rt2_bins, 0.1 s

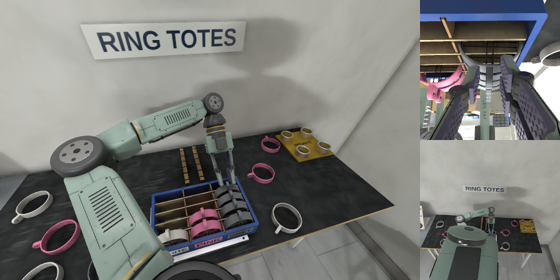R 536 -140 115, -67 -6 -74, 4 -100 3, 24. Base. Head -13 40. Camera 239 -19 547, 75 -17 -64, -22 -97 0

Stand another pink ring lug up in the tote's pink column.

0 128 128 128 128 128 128 197 128 128 128 128 128
